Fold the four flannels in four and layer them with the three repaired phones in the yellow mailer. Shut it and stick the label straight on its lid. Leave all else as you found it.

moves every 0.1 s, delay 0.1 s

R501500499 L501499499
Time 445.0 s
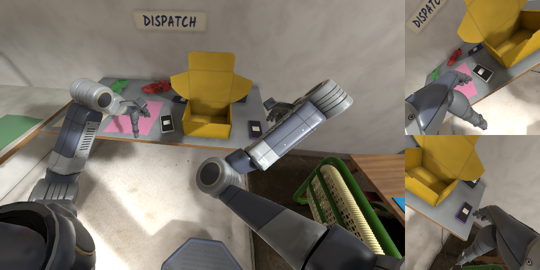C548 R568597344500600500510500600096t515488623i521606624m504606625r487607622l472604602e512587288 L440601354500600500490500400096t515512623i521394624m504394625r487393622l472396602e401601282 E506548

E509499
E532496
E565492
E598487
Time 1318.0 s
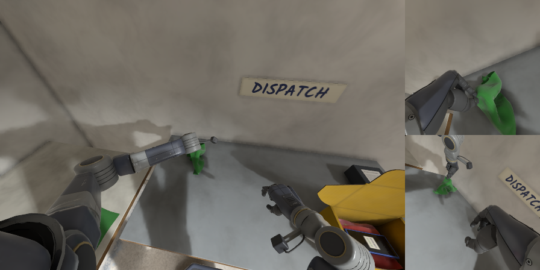C542 R558629304497595532479468592014t514527624i515568625m506543574r490540566l479539560e530630214 L489640378498599517514517403000t515463625i517448626m506455563r490457556l478458551e422592308 E510542

L510470488507509501500e490491500
L509469488507509500500e491491500
L509470487507509500500e490491499
L508469487507509499500e490491498
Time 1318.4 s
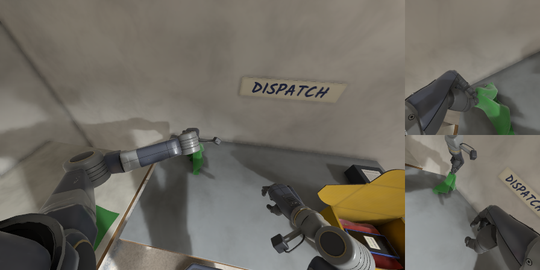C542 R558628304497595532479468592014t514527624i515568625m506543574r490540566l479539560e530630214 L493626373500596528500528404000t515462625i517448626m506455563r490457556l478458551e418588308 E510542

L508470486507509499500e490492497
L508470486508508499500e489493497
L508470485508508498500e490493497
L507470485507508498500e490491497
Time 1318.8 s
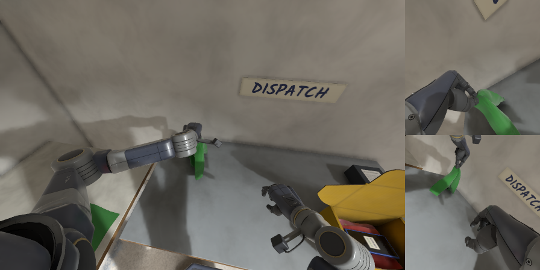C542 R558629304497595532479468592014t514527624i515568625m506543574r490540566l479539560e530630214 L496614368505593537490538408000t515462625i517448626m506455563r490457556l478458551e415586307 E510542

L507470484507509499500e491491497
L506471483508509499500e490492496
L506471483508509499500e490492496
L506471483508508499500t501484495e492491497
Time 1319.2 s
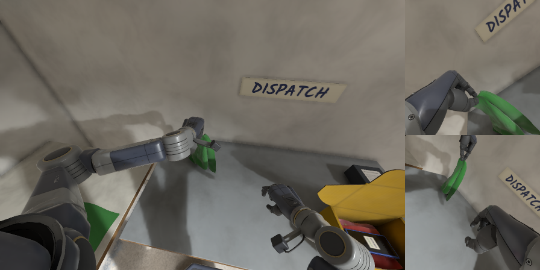C542 R558629304497595532479468592014t514527624i515568625m506543574r490540566l479539560e530630214 L499601362512587547479548415000t515462625i517448626m506455563r490457556l478458551e410582305 E510542

L506471483507507498500
L505472483507506497500
L505472482507506497500
L504472481507506497500e492494496
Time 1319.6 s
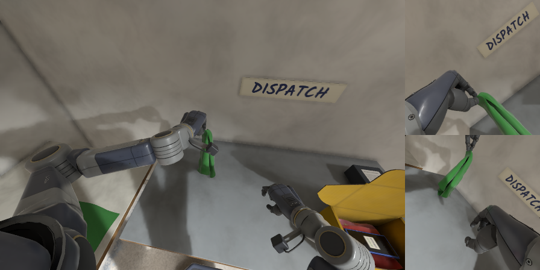C542 R558628304497595532479468592014t514527624i515568625m506543574r490540566l479539560e530630214 L502588355520581555472558424000t515462625i517447626m506455563r490457556l478458551e407579304 E510542

L504473481507506497500e494492497
L504474481507506497500e495493497
L503476482506505497500e495496497
L502478483506505497500e496497496
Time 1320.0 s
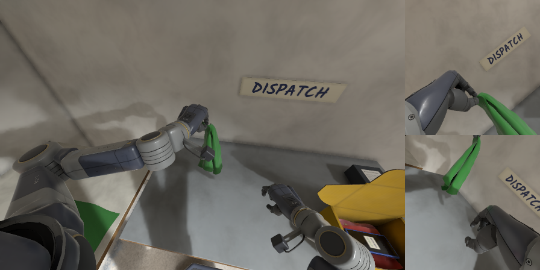C542 R558628304497595532479468592014t514527624i515568625m506543574r490540566l479539560e530630214 L504576348529574561468567433000t515462625i517447626m506455563r490457556l478458551e404576303 E510542

L502481485505504497500e496497497
L502484487504503498500e498496499
L502487489503503499500e498497499
L501491492503502499500e497499498
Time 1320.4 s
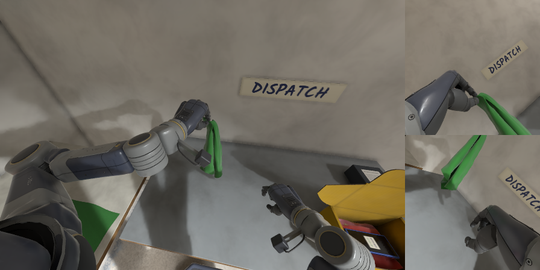C542 R558628304497595532479468592014t514527624i515568625m506543574r490540566l479539560e530630214 L505568342535569564467573440000t515462625i517447626m506455563r490457556l478458551e403574302 E510542

L501495496502501499500
L501499498
hold
hold
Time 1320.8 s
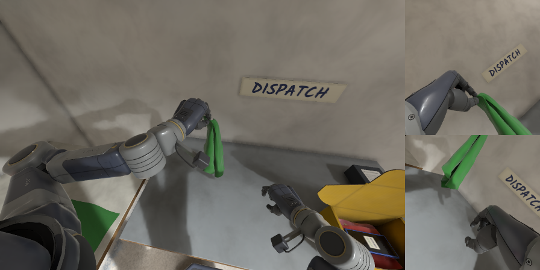C542 R558629304497595532479468592014t514527624i515568625m506543574r490540566l479539560e530630214 L505567341536567565467574442000t515462625i517447626m506455563r490457556l478458551e402574301 E510542

hold
hold
hold
hold
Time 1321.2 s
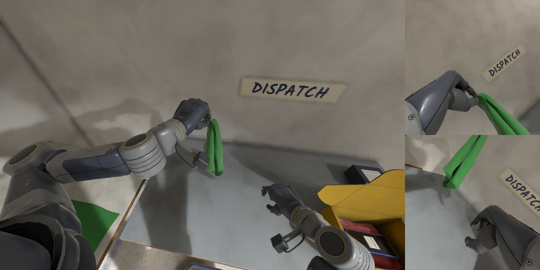C542 R558629304497595532479468592014t514527624i515568625m506543574r490540566l479539560e530630214 L505567341536567565467574442000t515462625i517447626m506455563r490457556l478458551e402574301 E510542

hold
hold
hold
hold
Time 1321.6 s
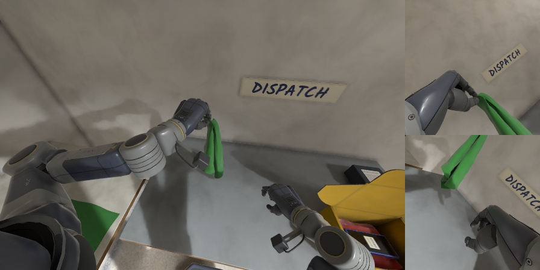C542 R558629304497595532479468592014t514527624i515568625m506543574r490540566l479539560e530630214 L505567341536567565467574442000t515462625i517447626m506455563r490457556l478458551e402574301 E510542

hold
hold
hold
hold
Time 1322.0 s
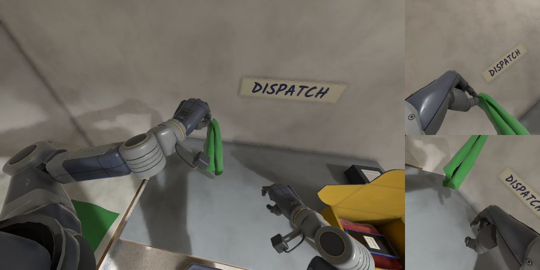C542 R558629304497595532479468592014t514527624i515568625m506543574r490540566l479539560e530630214 L505567341536567565467574442000t515462625i517447626m506455563r490457556l478458551e402574301 E510542

hold
hold
hold
hold
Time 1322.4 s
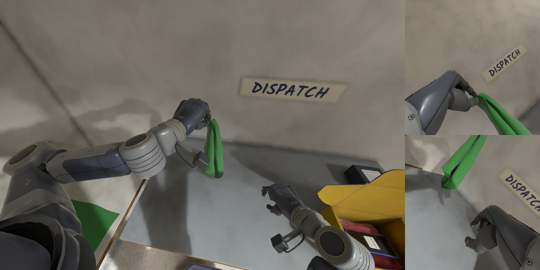C542 R558629304497595532479468592014t514527624i515568625m506543574r490540566l479539560e530630214 L505567341536567565467574442000t515462625i517447626m506455563r490457556l478458551e402574301 E510542

hold
hold
hold
hold
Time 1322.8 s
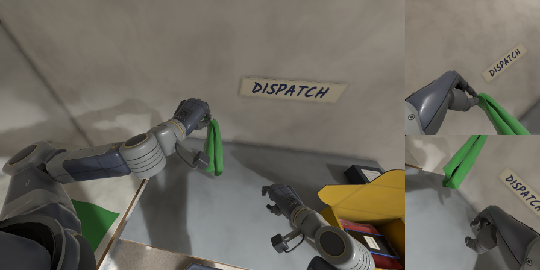C542 R558629304497595532479468592014t514527624i515568625m506543574r490540566l479539560e530630214 L505567341536567565467574442000t515462625i517447626m506455563r490457556l478458551e402574301 E510542

hold
hold
hold
hold
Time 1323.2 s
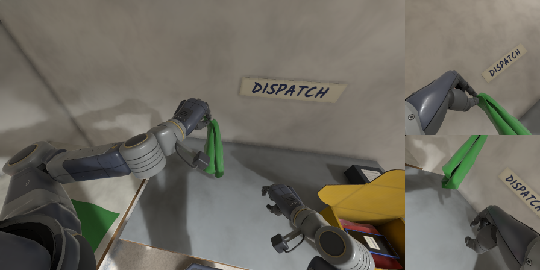C542 R558629304497595532479468592014t514527624i515568625m506543574r490540566l479539560e530630214 L505567341536567565467574442000t515462625i517447626m506455563r490457556l478458551e402574301 E510542

L502499500500501500500
L504499502499503501500
L506499505499504501500
L508499506499505501500
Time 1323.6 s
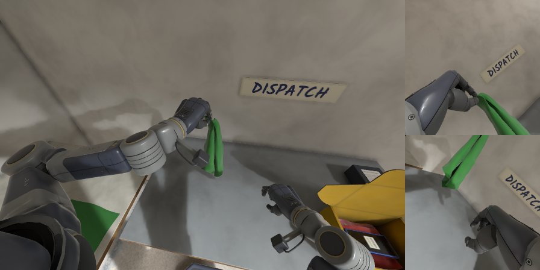C542 R558629304497595532479468592014t514527624i515568625m506543574r490540566l479539560e530630214 L506567342538568563465573442000t515462625i517447626m506455563r490457556l478458551e402573301 E510542

L509500507498506502500
L510500508498507502500
L512500509498507502500
L514500510498508502500
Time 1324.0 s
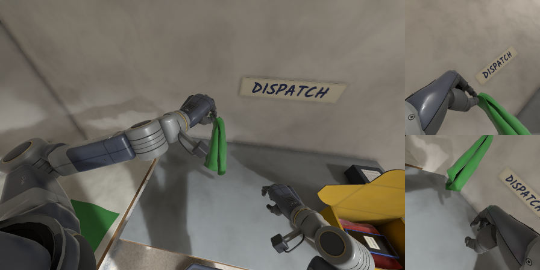C542 R558629304497595532479468592014t514527624i515568625m506543574r490540566l479539560e530630214 L510567346541571557458571444000t515462625i517447626m506455563r490457556l478458551e401571301 E510542

L515501512497509502500
L516501513497510503500e504480505
Re502501501 L517501513497511503500e504475505
L518502513497511503500e508474506
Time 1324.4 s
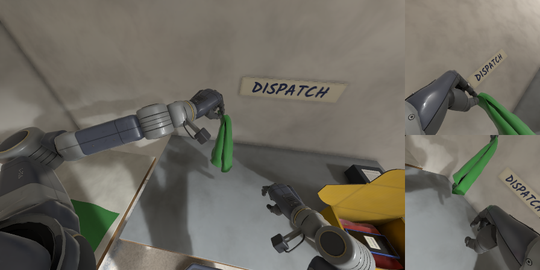C542 R558628304497595532478468592014t514527624i515568625m506543574r490540566l479539560e530630214 L517568351546575548447566447000t515462625i517447626m506455563r490457556l478458551e403564303 E510542

L519503514497512503500e510468506
L520503515496512503500
L521502516497511503500e521462508
L523501518498510504500e524483513
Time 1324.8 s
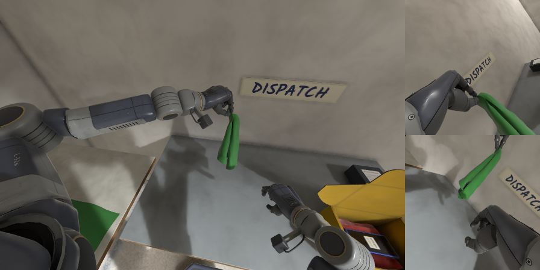C542 R558629304497595532479468592014t514527624i515568625m506543574r490540566l479539560e530630214 L527570359550580534433560456000t515462625i517447626m506455563r490457556l478458551e410546307 E510542

L526502519498511505500e529510520
L528504518498512505500
L527506517498512505500
L524508515498512505500
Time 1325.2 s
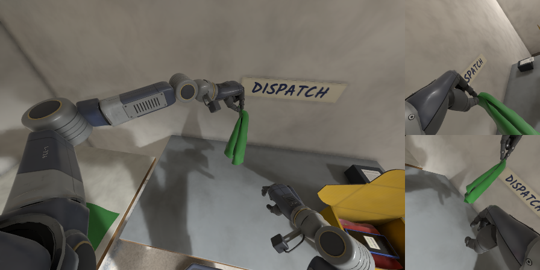C542 R558628304497595532479468592014t514527624i515568625m506543574r490540566l479539560e530630214 L537571366548584524424554464000t515462625i517447626m506455563r490457556l478458551e420551313 E510542

L518509511498512505500
L512511507498511505500
L503518500499507504500
L496526495499502504500e498509499
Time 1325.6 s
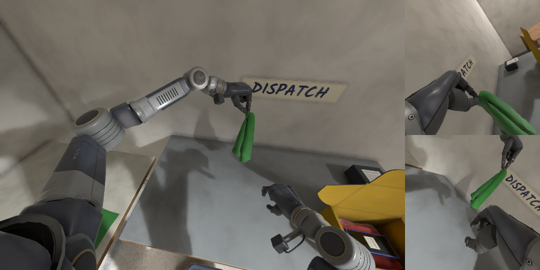C543 R558628304497595532479468592014t514527624i515568625m506543574r490540566l479539560e530630214 L544577371545588513415547476000t515462625i517447626m506455563r490457556l478458551e434561319 E510542

L490529492499499504500e489505497
L488529489499498503500
L487528486499498503500
L486525484499499504500
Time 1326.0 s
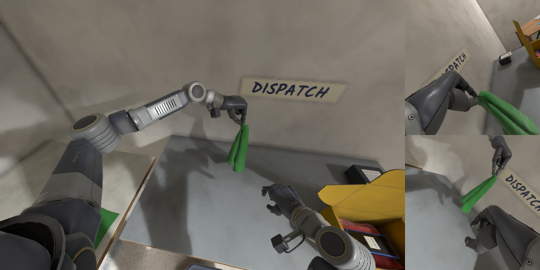C543 R558628304497595532479468592014t514527624i515568625m506543574r490540566l479539560e530630214 L540590367540591511413542474000t515462625i517447626m506455563r490457556l478458551e431565318 E510542

L485524483499498504500
L484524483499498504500e482499493
L483524482499498504500
L483523483499498504500
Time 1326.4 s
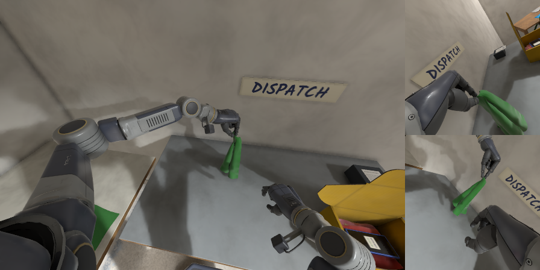C543 R558628304497595532479468592014t514527624i515568625m506543574r490540566l479539560e530630214 L533601360535593511411536471000t515462625i517447626m506455563r490457556l478458551e423566315 E510542

L484524483499498504500
L485524483498499504500
L485524483498499504500e487499493
L484524483499498504500e488497493
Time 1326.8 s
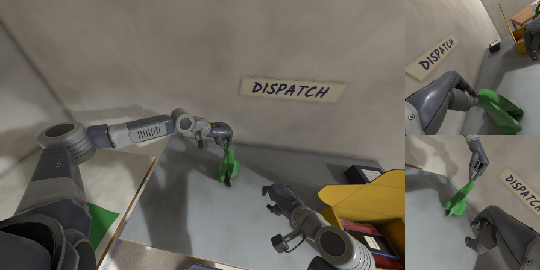C542 R558628304497595532479468592014t514527624i515568625m506543574r490540566l479539560e530630214 L526612353529595510410531468000t515462625i517447626m506455563r490457556l478458551e416567312 E510542

L484523484499498503500e488497493
L484523483499498503500e489500493
L484523483499498504500e489500493
L484523483499498504500e492500494
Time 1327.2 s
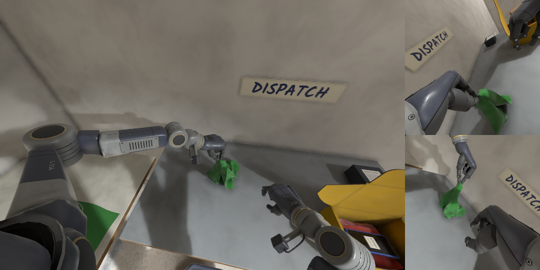C542 R558628304497595532479468592014t514527624i515568625m506543574r490540566l479539560e530630214 L518623346524597509410526465000t515462625i517447626m506455563r490457556l478458551e410566309 E510542

L484523483498498504500e490502493
L483522482498498504500e490505492
L483522482499498503500e489505491
L483522482499498503500e489509490
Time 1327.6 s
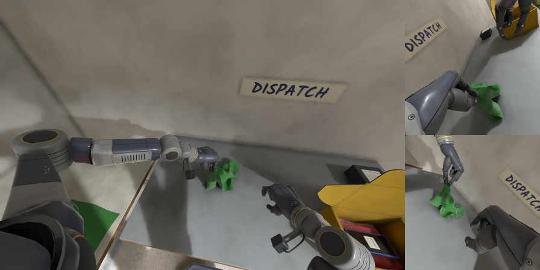C542 R558629304497595532479468592014t514527624i515568625m506543574r490540566l479539560e530630214 L510633339518598508410520462000t515462625i517447626m506455563r490457556l478458551e406567305 E510542

L483522482499497503500e489515488
L483522482499497503500
L483521481499497503500
L482520481499497503500
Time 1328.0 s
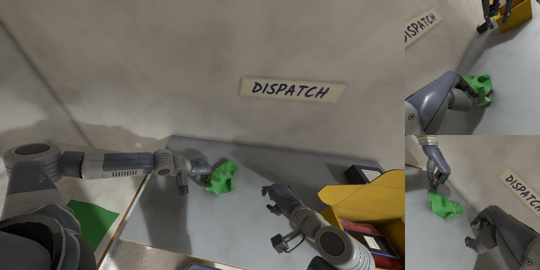C542 R558628304497595532479468592014t514527624i515568625m506543574r490540566l479539560e530630214 L503643331514599507411516458000t515462625i517447626m506455563r490457556l478458551e400573300 E510542

L482519482499497503500
L483518482498497502500
L483516483498497503500
L483514483499498503500
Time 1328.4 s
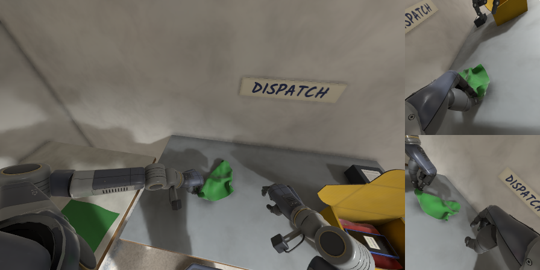C542 R558628304497595532479468592014t514527624i515568625m506543574r490540566l479539560e530630214 L495652323510599505412511453000t515462625i517447626m506455563r490457556l478458551e395581291 E510542

L485513484499498503500
L486511484499497503500
L487510485499497502500
L488508487499498502500
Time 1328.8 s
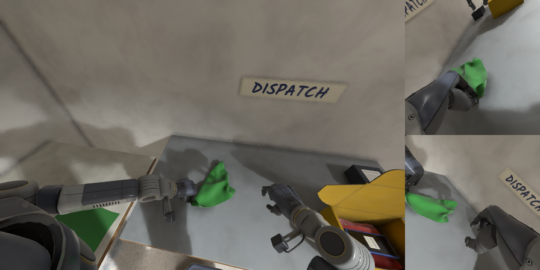C542 R558628304497595532479468592014t514527624i515568625m506543574r490540566l479539560e530630214 L487658316506600504414507449000t515462625i517447626m506455563r490457556l478458551e390586279 E510542

L489507489498498502500
L490506490
L493504492499499501500
L495503493500499502500
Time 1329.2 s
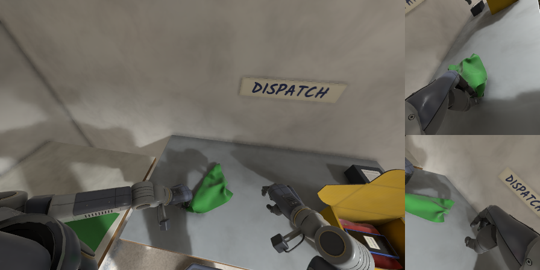C542 R558629304497595532479468592014t514527624i515568625m506543574r490540566l479539560e530630214 L483661312504600502415504447000t515462625i517447626m506455563r490457556l478458551e388587275 E510542

hold
hold
hold
hold
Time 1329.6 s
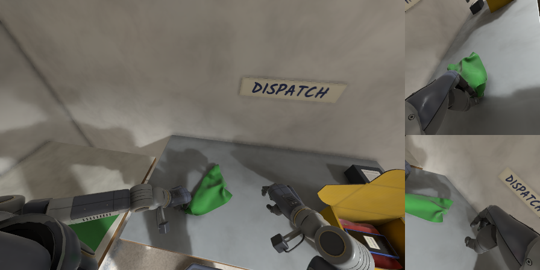C542 R558628305497595532479468592014t514527624i515568625m506543574r490540566l479539560e530630214 L482661311502600502416503446000t515462625i517447626m506455563r490457556l478458551e387587273 E510542

R497502502499498499500t501498500i500502500
R492506506497496499500
R487510510496494499500i500501500
R484512513495493499500
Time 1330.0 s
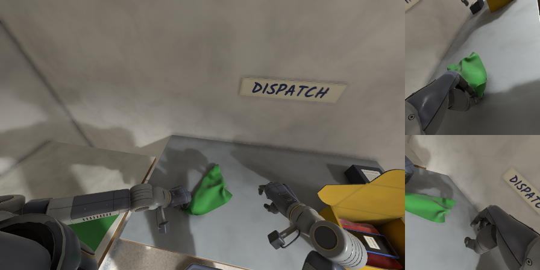C542 R556630307497596529474471592016t515525624i515569625m506543574r490540566l479539560e533631215 L482661311502600502416503446000t515462625i517447626m506455563r490457556l478458551e387587274 E510542

R483514515494492499500
R482516515494491499500
R482517515494491499500
R482517515494491499500
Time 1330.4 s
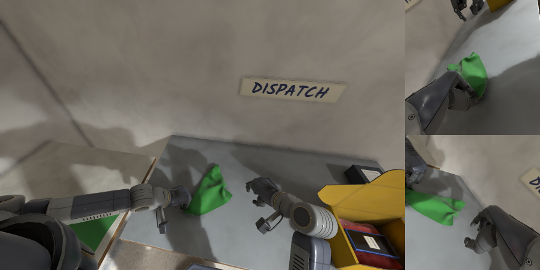C542 R547638314495598518461482590017t515525624i515569625m506543574r490540566l479539560e548636220 L482661311502600502416503446000t515462625i517447626m506455563r490457556l478458551e387587273 E510542

R482517515494491499500
R482517515494491500500
R483518515495492499500
R483519514496493498500
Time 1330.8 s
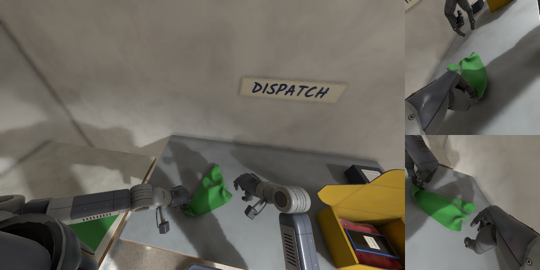C542 R539647320496600508449491585017t515525624i515569625m506543574r490540566l479539560e563636229 L482661311502600502416503446000t515462625i517447626m506455563r490457556l478458551e387587273 E510542

R483519513497493498500
R484519513497493498500
R485520513497493498500
R487519512497494498500e517494521
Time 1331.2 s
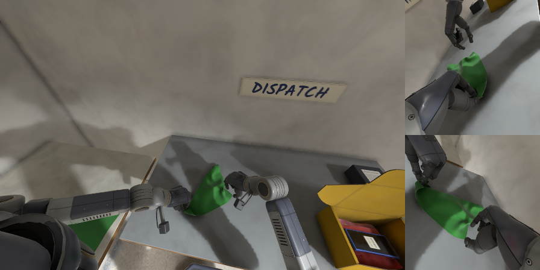C542 R532654326499600502440497580017t515525624i515569625m506543574r490540566l479539560e569635236 L482661311502600502416503446000t515462625i517447626m506455563r490457556l478458551e387587273 E510542

R490515509498495498500
R493510506499497499500
R496504502500498500500
hold
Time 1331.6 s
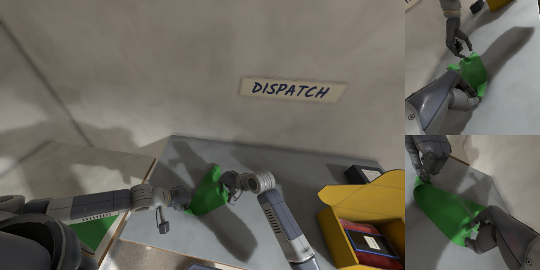C543 R528660329501600499435501576017t515525624i515569625m506543574r490540566l479539560e574633244 L482661311502600502416503446000t515462625i517447626m506455563r490457556l478458551e387587273 E510542

hold
R500503499
R500507500
R500508500
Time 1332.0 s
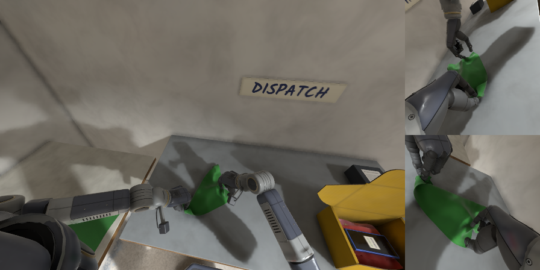C542 R528662330501600499435501576017t515525624i515569625m506543574r490540566l479539560e574633243 L482661311502600502416503446000t515462625i517447626m506455563r490457556l478458551e387587273 E510542

R500508499
R499509499
R500509500
R500508500
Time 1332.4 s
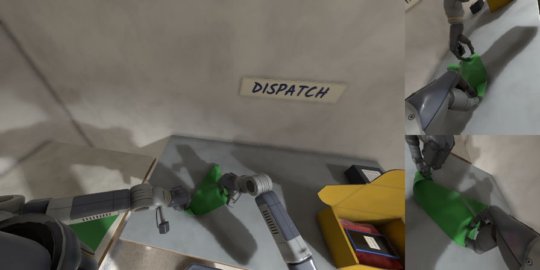C542 R528666330501600499435501576017t515525624i515569625m506543574r490540566l479539560e573633243 L482661311502600502416503446000t515462625i517447626m506455563r490457556l478458551e387587273 E510542

R500507500
R500504499
hold
Rt500505500i500496500m500500499r500500499l500500499
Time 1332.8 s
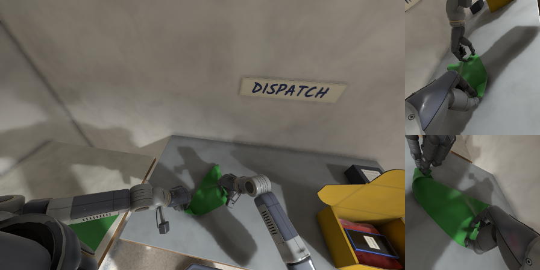C542 R528667330501600500435501576017t515524624i515569625m506543574r490540566l479539560e573633242 L482661311502600502416503446000t515462625i517447626m506455563r490457556l478458551e387587273 E510542

Rt501509499i501492499m500500497r500500497l500500497
Rt500511498i501490498
Rt500510498i501490498m500500497r500500497
Rt500508498m500500497r500500497l501501498
Ri500496499m500500497l501501498
